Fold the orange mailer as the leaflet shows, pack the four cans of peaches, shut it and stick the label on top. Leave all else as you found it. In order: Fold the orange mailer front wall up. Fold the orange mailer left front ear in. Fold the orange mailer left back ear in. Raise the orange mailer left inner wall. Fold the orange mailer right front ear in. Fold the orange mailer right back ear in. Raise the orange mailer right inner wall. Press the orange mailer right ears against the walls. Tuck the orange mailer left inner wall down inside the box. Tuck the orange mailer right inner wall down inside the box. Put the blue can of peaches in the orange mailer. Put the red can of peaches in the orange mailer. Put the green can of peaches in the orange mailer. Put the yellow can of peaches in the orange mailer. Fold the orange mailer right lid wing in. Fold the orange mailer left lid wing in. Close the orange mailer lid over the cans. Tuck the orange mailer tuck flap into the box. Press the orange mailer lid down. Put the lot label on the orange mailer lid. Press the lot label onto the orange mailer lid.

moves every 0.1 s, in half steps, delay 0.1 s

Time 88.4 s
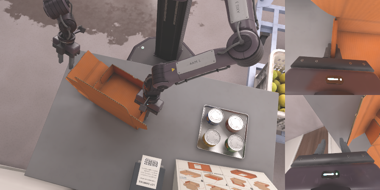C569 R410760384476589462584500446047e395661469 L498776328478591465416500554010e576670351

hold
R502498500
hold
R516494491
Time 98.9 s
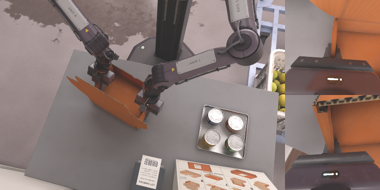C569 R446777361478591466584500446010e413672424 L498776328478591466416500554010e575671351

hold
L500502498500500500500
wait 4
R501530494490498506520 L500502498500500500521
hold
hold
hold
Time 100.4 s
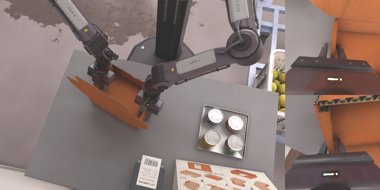C569 R447777361480592465585499448030e413672425 L498776328478592466415500553031e575670351

R517458526 L517450526493500505500
R523428534 L521430535493500505500
R521416535493504505508 L525422536493498505506
R510430527494516499500 L533418519496488501500
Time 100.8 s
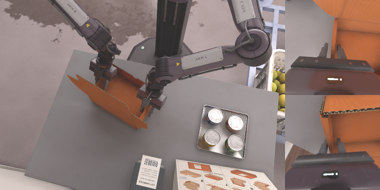C569 R450767365477590463585500447030e410667427 L501765333476589462415500553031e585664351

R499444512496530491515 L542420497500476500513e525458506
R492452507497536487500 L559432482502468500500
R490454510499536487515e500466502 L577446476502466498515
R486456515498536489500e502448500 L589458478500464498500
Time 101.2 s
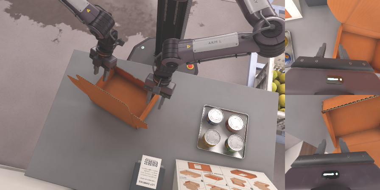C569 R450754369476591465571492430051e409661429 L512749332483589458407499537050e594656354

R486456519496536489508e498442510 L595464480500464500508
R483458523497534487500e494450519 L598470483500466500500
R480460524499534487507e491456525 L600478485500466498507
R480462524499536487500e495460521 L599492489502464498500
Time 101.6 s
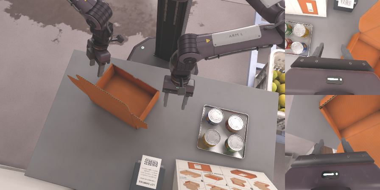C569 R447745373476592470549485414066e408650432 L533741328494589455401499511065e609654360

R479462522497536487507e494458527 L600504491502464498508
R479462522497534487500e491470533 L599520495500466498500
R480460524499534487508e488480534 L597532497500466498507
R480460524499534487500e493472533 L592544500500466498500
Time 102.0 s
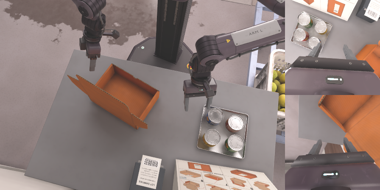C569 R442736377478594474522479405080e405643440 L555743326506590456401499485080e621658369

R479460522497536487507e494470536 L584554502500466500507
R479460522497536487500e494474538 L571566503500466500500
R477462522499534487507e493476540 L557570502500468500500
R475462519499534485500e493482540 L533544501500480500500
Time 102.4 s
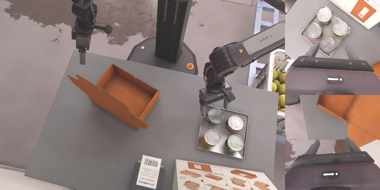C569 R437727382480596478493477403095e404636449 L573756326518590460409500459088e625662372

R473464521497534487507e493486543
R471464522497536487500e493492541 L499498504
R471464522497536487508e495492540
R471462522499534487500e495494540
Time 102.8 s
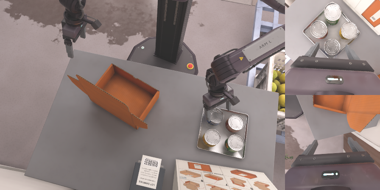C569 R431719386485597481465477409109e402634460 L575760326520590461411500454088e625662372

R475466519499532487500e498492536
R485480513497520493500e502494521
R495492505
hold
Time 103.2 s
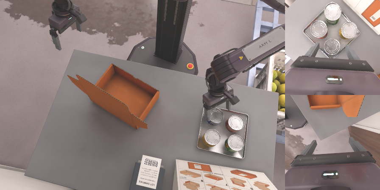C569 R427713389489598482447479418110e401633466 L575760326520590461411500454088e625662372

hold
R500500502
hold
L499498504
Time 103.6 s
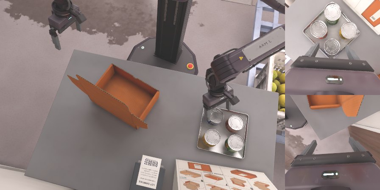C569 R427713388488598482447479418110e402633465 L575760326520590461411500454088e625662372

hold
L499498504
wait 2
L502524500
L502548500498502498500
L502558500
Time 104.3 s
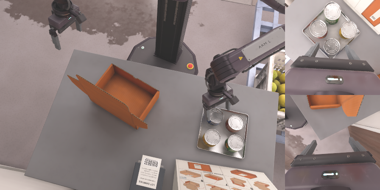C569 R427713389488598482447479418110e402633465 L576764326520590461411500454088e623664370

L500554500500500500500e487524487
L502534502
hold
L500498502
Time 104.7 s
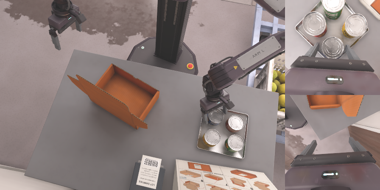C569 R427713388488598482447479418110e402633465 L576774326521590461411501455088e622667369

L500498502500500502460
L500498502500500500460
L500498502500500500460
hold
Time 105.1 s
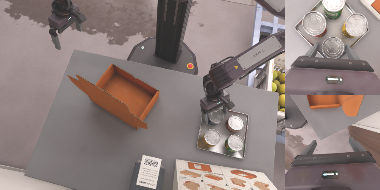C569 R427713388488598482447479418110e402633465 L576773326520590461411501455088e622667369

L500498502500500500460
L502498502498500500460
L500492502498502500490
L487456505500510500490
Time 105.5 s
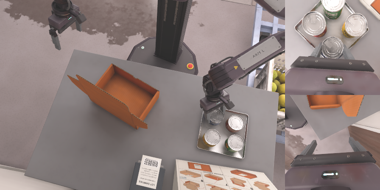C569 R427713388488598482447479418110e401633465 L576773326520590460411500455064e622667369

L470420506500520500490
L446416511500524500500
R499500504500500498500 L425430514500524500500
L408448517500524500500
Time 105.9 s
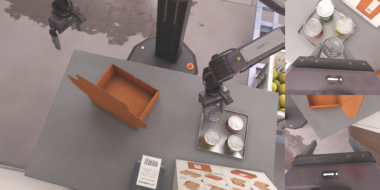C569 R427713389488598482447479418110e401633465 L567759328514590458405500469064e622663369

R498500502 L400462517500524500500e433482449
L399472521500524498500
L399474523500526500500
L398478527500526502500e417482459
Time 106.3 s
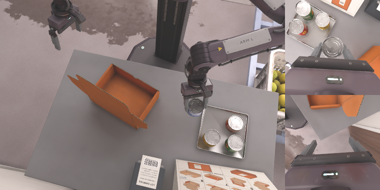C569 R427713388489598483447479418110e401633465 L545751331506590456401501487064e607660359

L399482529500524500500e406472463
L399484529500524500500e406472471
L399488531500526502500e404468481
L401490530500526500500e406474488
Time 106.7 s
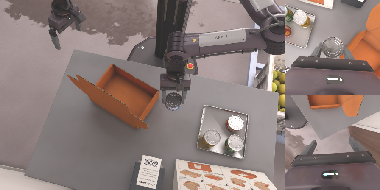C569 R427713389489598482447479418110e401633466 L522748336498590456400500506064e587653352

L399488529500524500500
L399490529500524502500
L400494527500524502500
L399496523500524502500
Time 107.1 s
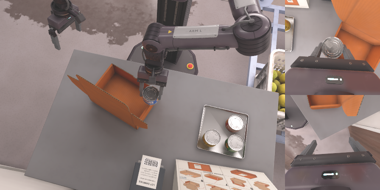C569 R427713389489598482447479418110e401633466 L499746342490590457403501525064e568653351

L398496519500526502500e424500510
L398498517500526500500
L398500517500524500500
L400508517500524502500
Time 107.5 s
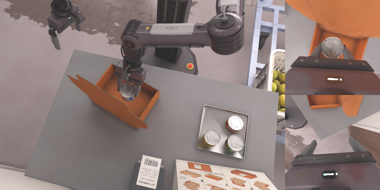C569 R426713389489598482447479418110e401633466 L476746346482590460410501543064e551654354

L409512515500524502500e443528518
L447508509500514502500
L485500503
hold
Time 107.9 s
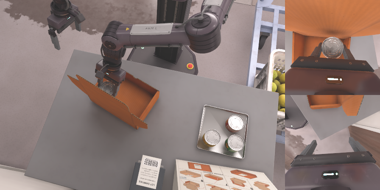C569 R426713389489598482447479418110e401633465 L460748348476590463416501554064e543657356

hold
hold
hold
L504498501
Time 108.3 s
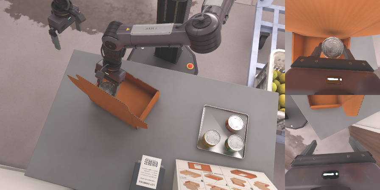C569 R427713389489598482447479418110e401633466 L460748348476590463416500554064e543657356

L506498499
hold
hold
hold
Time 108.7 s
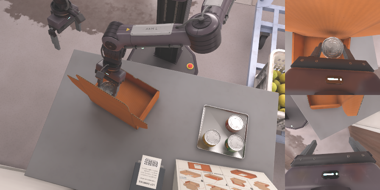C569 R426713389489598482447479418110e401633465 L460748347476590463416500554064e543657356

hold
L502526502
L503554503500502500500
L503566503
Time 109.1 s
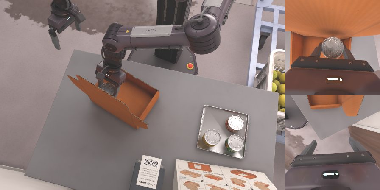C569 R426713389489598482447479418110e401633466 L460755348476590463416500555064e542661356

L502564498
L504562501
L503558503
L503546503
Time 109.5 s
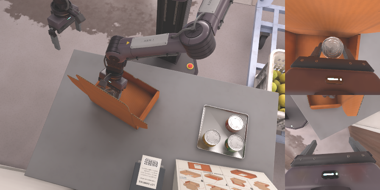C569 R426713389489598482447479418110e401633465 L460769348476590463416500555064e540669357

L504530501500500502515
L502514500
hold
hold
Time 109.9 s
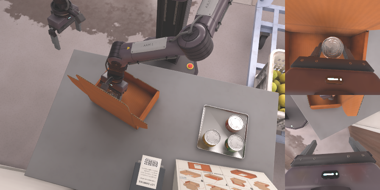C569 R427713389489598482447479418110e401633466 L460774347476590463416500555075e540672358

L503498503
hold
L504492501
L513456497500496500500
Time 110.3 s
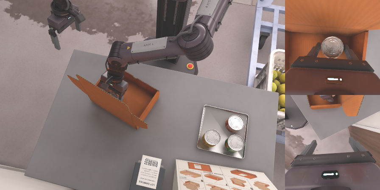C569 R426713389489598482447479418110e401633465 L460773348476590463416500555079e540671358

L526420491500492500500e524452485
L549414484500486500500e537446480
L573430477500478500500
L588454470500476500500
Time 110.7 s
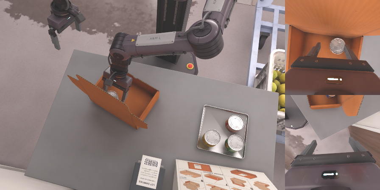C569 R426713389489598482447479418110e401633465 L470757344479590461411500546079e549661354

L598474466500476498503
L602490465500474498500
L603500467500474500500
L605504470500476500500e573492493
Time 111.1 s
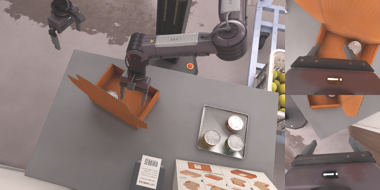C569 R427713389489598482447479418110e401633465 L492754337487590458404500528079e566659350

L606502474500476500504
L605500478500476500500
L607500480500476498500
L608496485500474498500
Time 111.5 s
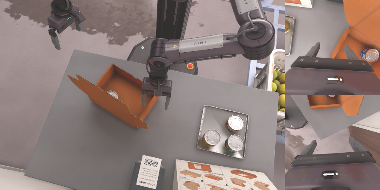C569 R427713389489598482447479418110e401633466 L515754332496590456400500510083e584658351

L607494489498474500500
L608494495498476500500
L609494499500476498503e579494530
L607492497500476500500e579496534
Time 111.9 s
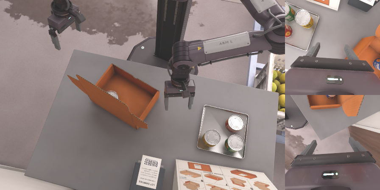C569 R427713389489598482447479418110e401633466 L539753331504590456400500491083e602657357

L606492493500476500500e583502543
L607496489500476498500e578508548
L606498484500474498500e569508550
L603498478500474500500e565510551
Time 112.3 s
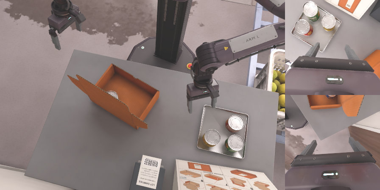C569 R427713389489598482447479418110e401633466 L563752328512590458404500472086e621659368

L602500473500476500500
L603504471500478500500
L599508468498482500503
L592524471498488498500
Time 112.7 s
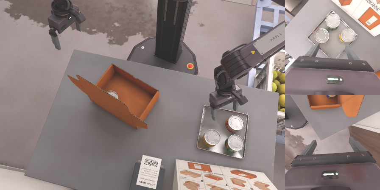C569 R427713388489598482447479418110e401633465 L585753322519590460410500457086e633662381

L579534476
L548524486500500500500
hold
hold
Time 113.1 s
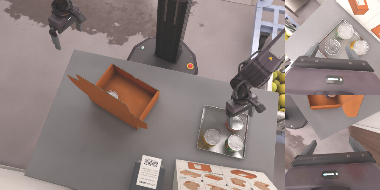C569 R427713388489598482447479418110e401633465 L597759318520590461411500455089e637664387

L497496503
hold
hold
hold
hold
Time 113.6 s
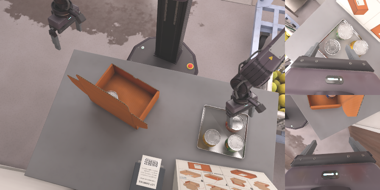C569 R427713388489598482447479418110e401633465 L596758318520590461411500455089e637664387

L497498503
hold
L497498503
hold
hold
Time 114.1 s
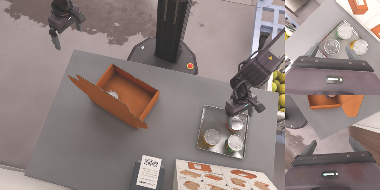C569 R427713388489598482447479418110e401633465 L596758318520590461411500455089e637664387

hold
L498528502
L498558500
L500568500
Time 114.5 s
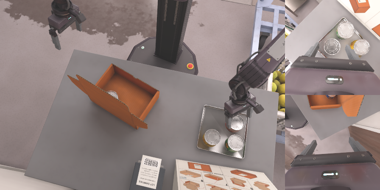C569 R427713389489598482447479418110e401633465 L596765318520590461411500455089e635664384

L500558500
L500534502
hold
hold
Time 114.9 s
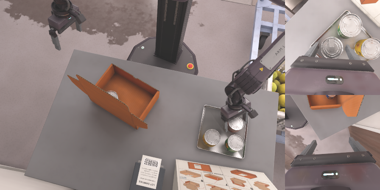C569 R427713388489598482447479418110e401633465 L596774318520590461411500455089e632665380

L499496504500500500460
L500498502500500500460
L500498502500500500460
hold
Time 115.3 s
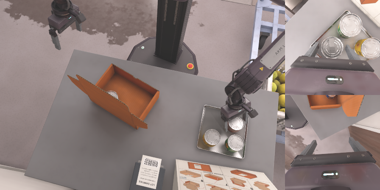C569 R427713388489598482447479418110e401633465 L596773318520590461411500455077e632665380

L500498502500500500460
L500498502498500500460
L497492503498502500490
L486458507500510500490
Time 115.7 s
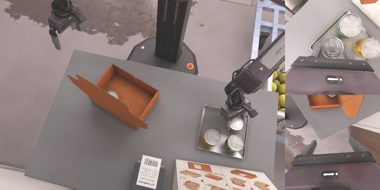C569 R427713388489598482447479418110e401633465 L595773318520590460410500455064e632665381

L469422512500520500490
L446418521500526500500
L427432527500526500500
L412450530500524500500
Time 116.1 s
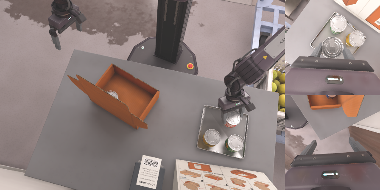C569 R427713389489598482447479418110e401633465 L585757322513590458404500472064e636664385

L405466532500524500500
L401476532500526500500
L401480533500526500500
L401482532500526500500
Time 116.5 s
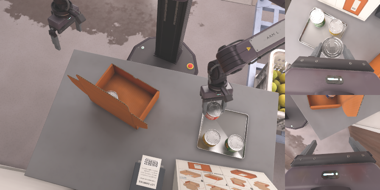C569 R427713388489598483447479418110e401633465 L563752328504590456400500491064e628662375

L400484527500526500500
L395486520500526500500
L395488512500526500500
L396490508500526502500e421488450
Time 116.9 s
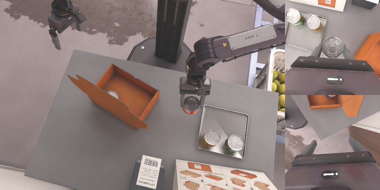C569 R427713388489598482447479418110e401633465 L540749332496590456401501511064e612661362

L397490504500526502500
L396490506500526500500
L396492508500524500500
L396492508500526502500
